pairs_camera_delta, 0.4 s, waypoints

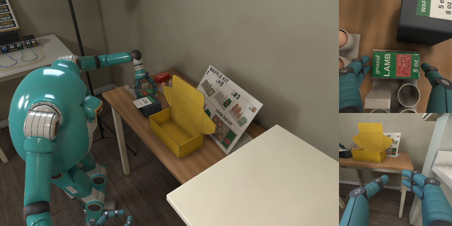R -154 360 841, 74 -32 59, 68 38 -63, 28, tips 0 -23 145, 12 22 147, -12 22 147. L -148 -136 1569, 25 92 29, -81 36 -46, 113, tips 0 66 146, 12 -64 147, -12 -65 147. Base. Camera 916, 0 -78 -62

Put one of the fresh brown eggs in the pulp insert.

R: position x=+1 y=-1 z=+0 grip=+1 thumb thumb_x=+0 thumb_y=+0 thumb_z=+0 index index_x=+0 index_y=+0 index_z=+0 middle middle_x=+0 middle_y=+0 middle_z=+0 | L: position x=+0 y=-23 z=-18 grip=-1 thumb thumb_x=+0 thumb_y=+1 thumb_z=+0 index index_x=+0 index_y=+0 index_z=+0 middle middle_x=+0 middle_y=+0 middle_z=+0 | base forward=+0 left=+0 turn_left=+0.0
